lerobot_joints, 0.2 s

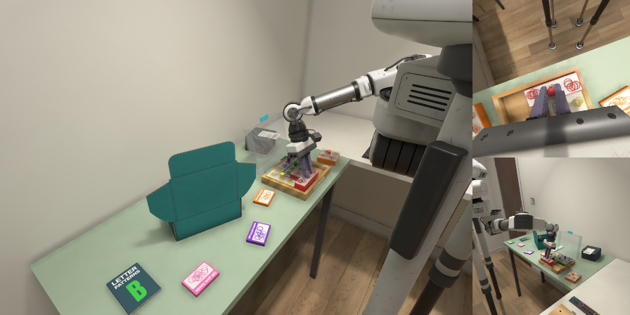R joints 67 103 -108 121 -74 86 35, 563 -94 76, -36 -9 -93, -23 97 -1, 15. Torso joints 664. Base. Camera 6 522 599, 75 -43 -50, -51 -86 -2
{"j1.pos": 67.1, "j2.pos": 103.5, "j3.pos": -108.1, "j4.pos": 121.3, "j5.pos": -74.4, "j6.pos": 85.7, "j7.pos": 35.3, "grip.pos": 13, "t1.pos": 664.5, "forward.pos": 0.0, "left.pos": 0.0, "turn_left.pos": 0.0}

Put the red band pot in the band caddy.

{"j1.pos": 66.7, "j2.pos": 102.6, "j3.pos": -109.4, "j4.pos": 121.0, "j5.pos": -75.7, "j6.pos": 84.9, "j7.pos": 35.5, "grip.pos": 0, "t1.pos": 664.5, "forward.pos": 0.0, "left.pos": -0.1, "turn_left.pos": 0.0}
